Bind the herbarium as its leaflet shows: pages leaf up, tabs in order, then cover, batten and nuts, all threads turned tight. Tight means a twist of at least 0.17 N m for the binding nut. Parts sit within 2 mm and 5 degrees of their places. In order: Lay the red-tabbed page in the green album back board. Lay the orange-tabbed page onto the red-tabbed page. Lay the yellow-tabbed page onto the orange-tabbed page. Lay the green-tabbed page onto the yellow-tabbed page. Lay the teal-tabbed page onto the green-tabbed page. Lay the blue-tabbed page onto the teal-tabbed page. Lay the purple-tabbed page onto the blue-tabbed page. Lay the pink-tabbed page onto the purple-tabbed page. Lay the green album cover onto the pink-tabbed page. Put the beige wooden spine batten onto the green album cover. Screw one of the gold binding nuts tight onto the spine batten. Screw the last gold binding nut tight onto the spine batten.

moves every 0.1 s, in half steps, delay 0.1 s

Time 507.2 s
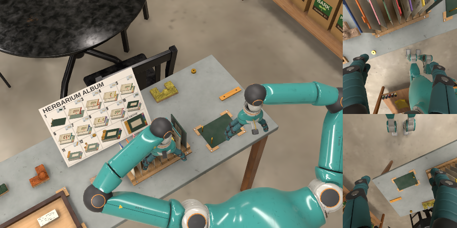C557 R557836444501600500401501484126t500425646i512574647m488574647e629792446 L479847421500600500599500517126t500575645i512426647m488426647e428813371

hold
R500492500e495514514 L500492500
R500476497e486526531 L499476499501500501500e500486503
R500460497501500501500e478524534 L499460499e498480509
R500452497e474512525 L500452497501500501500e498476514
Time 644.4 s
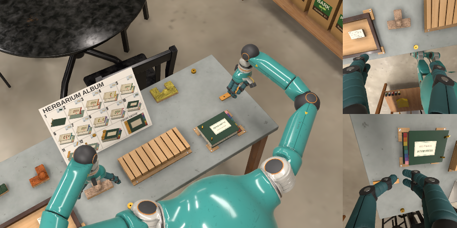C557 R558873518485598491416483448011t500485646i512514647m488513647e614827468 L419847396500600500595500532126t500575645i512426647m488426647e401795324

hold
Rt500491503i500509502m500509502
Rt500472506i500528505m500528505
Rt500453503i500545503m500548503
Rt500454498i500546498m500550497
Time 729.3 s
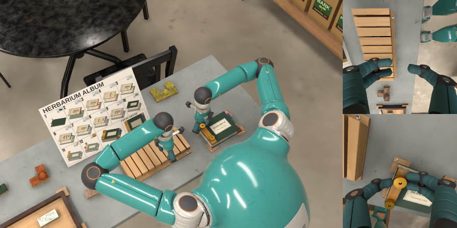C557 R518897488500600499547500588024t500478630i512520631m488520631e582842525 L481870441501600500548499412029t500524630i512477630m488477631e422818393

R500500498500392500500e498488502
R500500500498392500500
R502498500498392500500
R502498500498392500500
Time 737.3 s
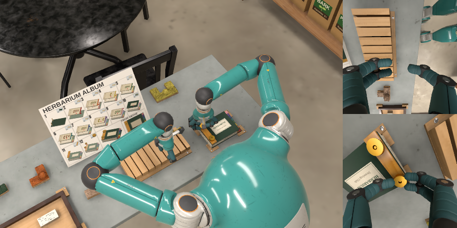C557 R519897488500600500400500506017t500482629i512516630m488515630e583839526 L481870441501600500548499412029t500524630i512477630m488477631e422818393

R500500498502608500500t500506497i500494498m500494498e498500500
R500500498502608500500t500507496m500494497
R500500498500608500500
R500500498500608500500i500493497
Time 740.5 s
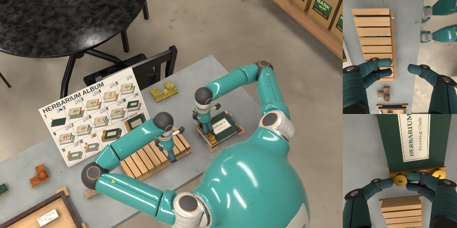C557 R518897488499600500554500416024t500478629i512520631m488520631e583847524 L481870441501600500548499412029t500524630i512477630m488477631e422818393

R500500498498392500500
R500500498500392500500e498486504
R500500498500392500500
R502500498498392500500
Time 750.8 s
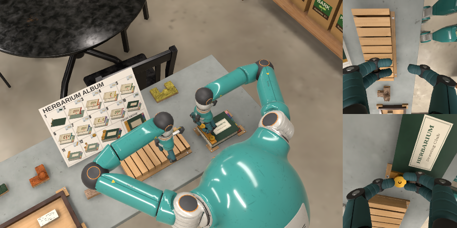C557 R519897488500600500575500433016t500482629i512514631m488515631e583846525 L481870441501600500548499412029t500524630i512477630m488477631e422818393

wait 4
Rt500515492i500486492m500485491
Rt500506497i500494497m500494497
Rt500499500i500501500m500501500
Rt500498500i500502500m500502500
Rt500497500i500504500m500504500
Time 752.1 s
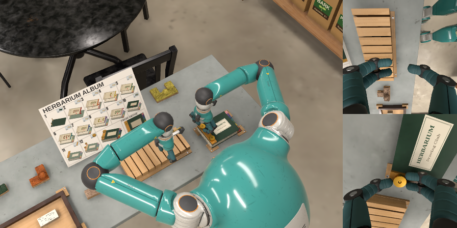C557 R519897488500600500576500435025t500477629i512519631m488520631e583846525 L481870441501600500548499412029t500524630i512477630m488477631e422818393

Ri500501499m500501499
R500498500i500501499
R500492500
R500486500
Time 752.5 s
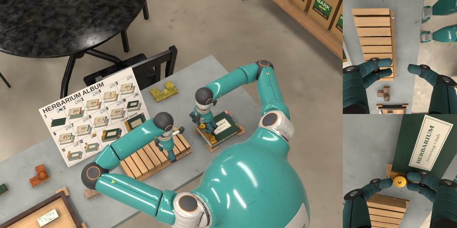C557 R519897488500600500576500435027t500477629i512521630m488521630e583845525 L481870441501600500548499412029t500524630i512477630m488477631e422818393

R500488500e496506498
Re496524496
Re496534494
R500492500m500501500
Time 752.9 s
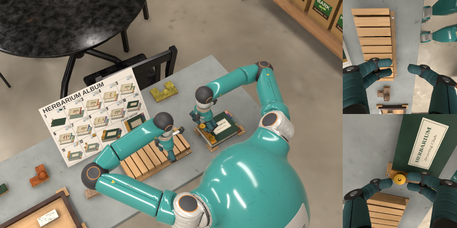C557 R519895488500600500576500435027t500477629i512522630m488521630e583847524 L481870441501600500548499412029t500524630i512477630m488477631e422818393

R500478498500498500500e494502500
R509478487500482500500e494496500
R520488465500458500500
R529496454500442500500
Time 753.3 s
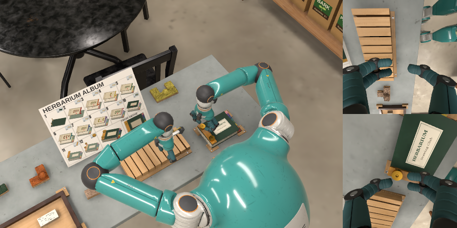C557 R520891485500600500582500443027t500477629i512522630m488522630e582849524 L481870441501600500548499412029t500524630i512477630m488477631e422818393

R533500448500436498500
R531502452500442498500
R522504461500452500500e483554483
R513510477498470500500e482608463
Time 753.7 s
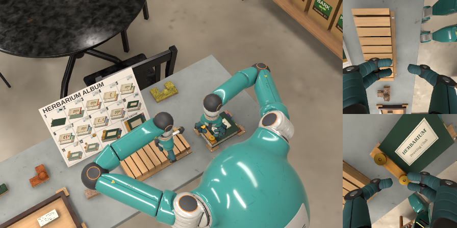C557 R527891475500600501599500485027t500477629i512522630m488522630e580850524 L481870441501600500548499412029t500524630i512477630m488477631e422818393

R506520492e496590466
R504524498e507544482
R502522500500498500500e509522489
R500518498500498500500
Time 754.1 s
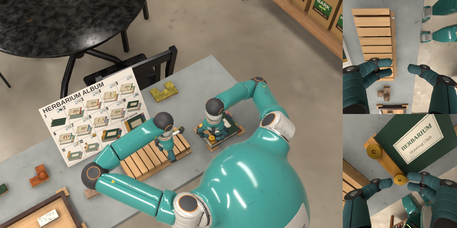C557 R528895473500600500600500494027t500477629i512522630m488522630e579866518 L481870441501600500548499412029t500524630i512477630m488477631e422818393

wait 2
R500500500
hold
Rt500501500i500499500m500499500
Rt500503499i500498499m500498499
R500500500500496500500t500501500i500499500m500499500
R500500500500484500500
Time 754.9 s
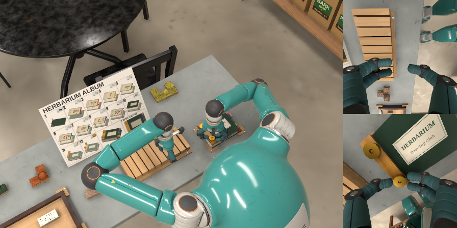C557 R528897472500600500600500495026t500478629i512521630m488522630e580869517 L481870441501600500548499412029t500524630i512477630m488477631e422818393

R500500500500482500500t500499501
R500500500500490500500
hold
hold
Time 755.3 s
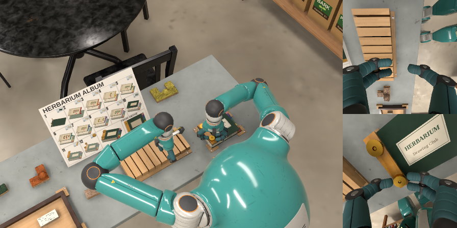C557 R528897472500600500600500504025t500478629i512521630m488521630e580868517 L481870441501600500548499412029t500524630i512477630m488477631e422818393

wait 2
R500502498
R500504498t500504500i500496500m500496500
Rt500505500i500495500m500495500
Rm500495500
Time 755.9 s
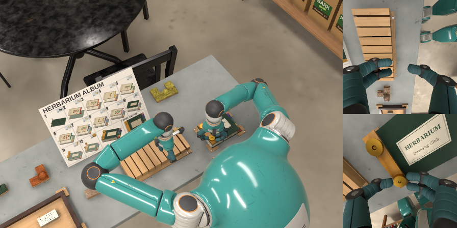C557 R528897472500600500600500504022t500480630i512519630m488519630e580868517 L481870441501600500548499412029t500524630i512477630m488477631e422818393

Rt500498500i500495500m500495500
Ri500500501m500495500
Rt500499499i500500499m500501500
Rt500508496i500495497m500495497
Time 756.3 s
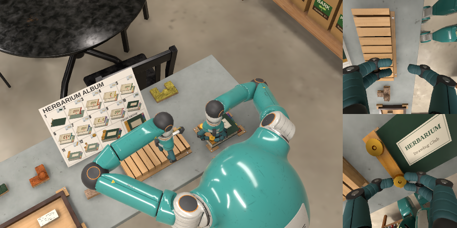C557 R528897472500600500600500504019t500479630i512516631m488515631e580868517 L481870441501600500548499412029t500524630i512477630m488477631e422818393

Rt500514492i500489494m500491494
Rt500512494i500491496m500491495
Rt500512494i500489495m500489495
hold
Rt500513493i500488494m500488494
hold
R498500500500502500500
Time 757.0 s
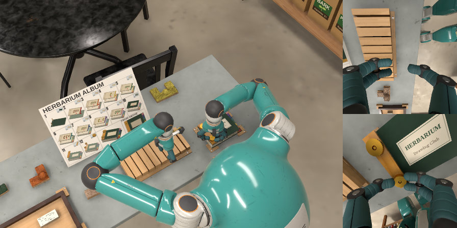C557 R528897472500600500600500504016t500482629i512516630m488515630e580868517 L481870441501600500548499412029t500524630i512477630m488477631e422818393

R498500498500512500500
R498500498500522500500
R500500498500528500500t500514493i500487494m500487493
R500500498500530502500t500516491i500486493m500485492
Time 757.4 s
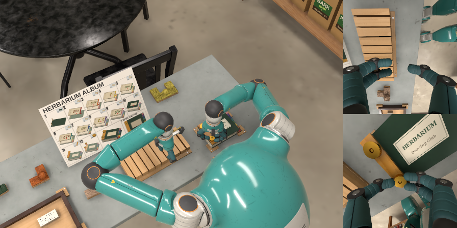C557 R528897472501600500600499493016t500482629i512515630m488515631e579869517 L481870441501600500548499412029t500524630i512477630m488477631e422818393

R498500498500530502500t500518489i500485491m500484490
R498502496500530500500i500484491m500483490
R498502496500522500500
R498502496500514500500
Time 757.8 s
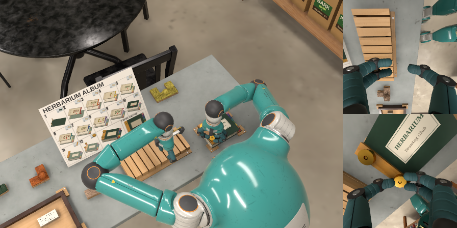C557 R528897472501600500596499472016t500482629i512515630m488515631e579869517 L481870441501600500548499412029t500524630i512477630m488477631e422818393

R498500496500512502500
R498500496500512502500
R498502496500512500500
R498502496500510500500
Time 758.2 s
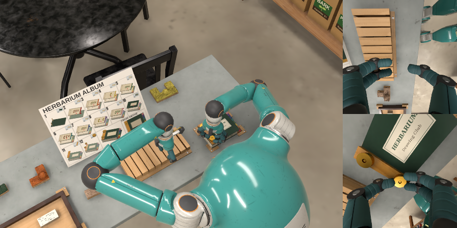C557 R528897472500600500593500464016t500482629i512515630m488515631e579869517 L481870441501600500548499412029t500524630i512477630m488477631e422818393

hold
R498500496500504502500
hold
hold
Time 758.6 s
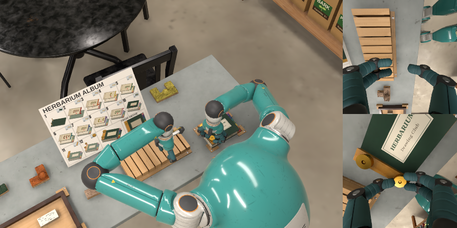C557 R528897472500600501592500461016t500482629i512515630m488515631e579869517 L481870441501600500548499412029t500524630i512477630m488477631e422818393

R500500500500500500500
hold
hold
hold
Rt500512494i500490495m500489495
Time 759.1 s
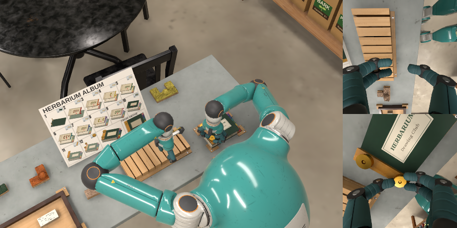C557 R528897472501600500592500462016t500482629i512515630m488515631e579869517 L481870441501600500548499412029t500524630i512477630m488477631e422818393

Rt500502499i500498499m500498499
Rt500499500i500501500m500501500
Rt500497500i500503500m500503500
Rt500496500i500504500m500504500
Rt500496500i500504500m500504500
Rt500498500i500503500
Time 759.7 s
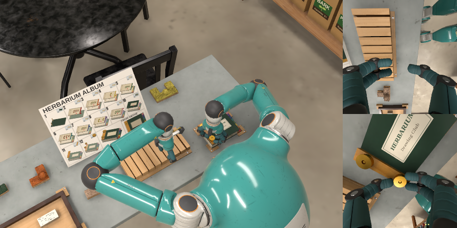C557 R528897472500600500592500461023t500478629i512518631m488518631e579869517 L481870441501600500548499412029t500524630i512477630m488477631e422818393

Ri500502500m500502500
Rt500501500
hold
R500496500t500500501i500501500m500501500
R500488500500502500500t500499500
R498484500t500498500i500502500m500502500
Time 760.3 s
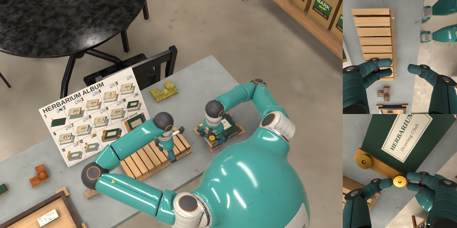C557 R528896472500600500592500461026t500477630i512521631m488521631e579869517 L481870441501600500548499412029t500524630i512477630m488477631e422818393

R500492500498502500500
hold
R500500500
hold
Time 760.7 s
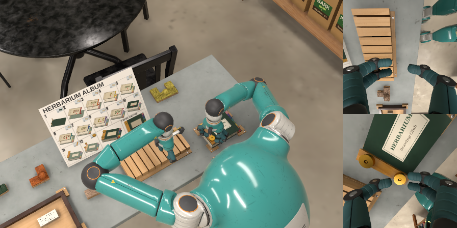C557 R528895472500600500592500460030t500476630i512523631m488523631e578867518 L481870441501600500548499412029t500524630i512477630m488477631e422818393

hold
R497488510e503474512
R497476520e509446523
R496472534e522430527
R493472548e534420526
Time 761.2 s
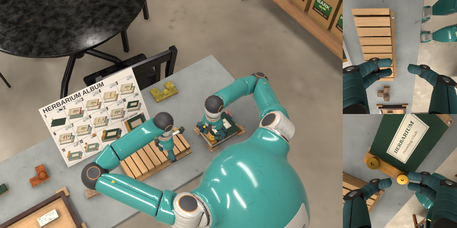C557 R528891475500600500592500460030t500476630i512523631m488523631e579861520 L481870441501600500548499412029t500524630i512477630m488477631e422818393

R490470567e547408523
R489466583e553400515
R498464592e560414506
R510464595e562440498
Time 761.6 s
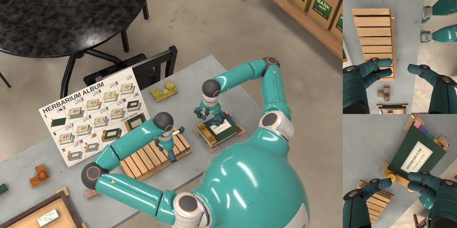C557 R526884491500600500592500460030t500476630i512523631m488523631e589842525 L481869441501600500548499412029t500524630i512477630m488477631e422818393

R522466594
R530466592500500500500
R534466590
R535470588
